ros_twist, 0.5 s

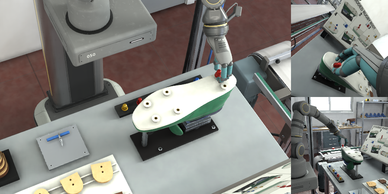R 477 213 205, -1 -1 -100, 98 -19 -1, 23, tips 12 22 104, 20 57 105, 5 57 105. Base. Camera 1104 -370 1223, -51 29 -81, 44 90 5

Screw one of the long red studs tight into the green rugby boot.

twist: {linear: {x: -0.002, y: -0.001, z: -0.001}, angular: {x: -0.02, y: 0.01, z: 1.50}}
gripper: {position: 0.022}
thumb: {thumb_x: 0.000, thumb_y: 0.000, thumb_z: 0.000}
index: {index_x: 0.000, index_y: -0.003, index_z: 0.001}
middle: {middle_x: 0.000, middle_y: 0.000, middle_z: 0.000}
cmd_vel: {linear: {x: 0.000, y: 0.000}, angular: {z: 0.000}}
